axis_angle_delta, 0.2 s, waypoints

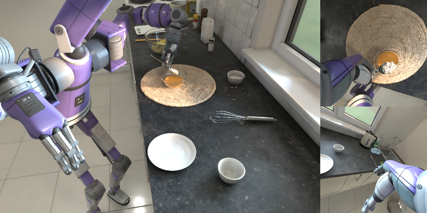R 430 -300 279, 0 0 -100, 100 0 0, 96, tips 15 -12 123, 21 106 124, 4 106 125, -13 107 122. L 215 391 116, 9 -92 -39, 19 -37 91, 0, tips 20 -65 113, 24 -73 126, 6 -69 126, -10 -40 66. Camera 803 -440 654, -47 62 -63, 81 59 -2

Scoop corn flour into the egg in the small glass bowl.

right position: 0.0 0.0 0.1; thumb: 0.0 0.0 0.0; index: 0.0 0.0 0.0
left position: 0.3 0.3 0.5; rotation: -0.77 0.60 0.21 9.1; thumb: 0.0 -0.5 -0.4; index: -0.1 0.7 -0.1; middle: 0.0 0.2 -0.1; ring: 0.0 0.0 0.0
